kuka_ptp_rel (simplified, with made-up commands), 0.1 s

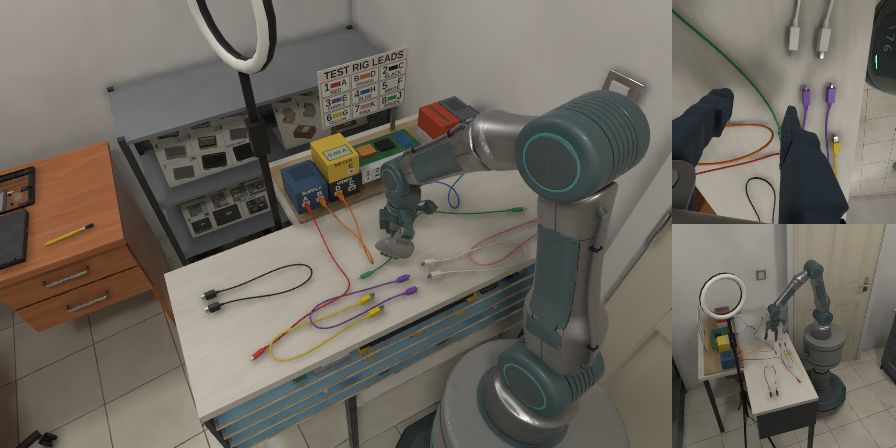R joints -6 9 126 1 43 -58, 431 46 73, 2 2 -100, -89 45 -1, 59. Torso joints 90. Base. Camera -101 427 873, 63 -27 -73, -45 -89 -6

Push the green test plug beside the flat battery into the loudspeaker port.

PTP_REL {A1 -1.62, A2 0.45, A3 -0.10, A4 1.06, A5 -0.30, A6 -5.71}
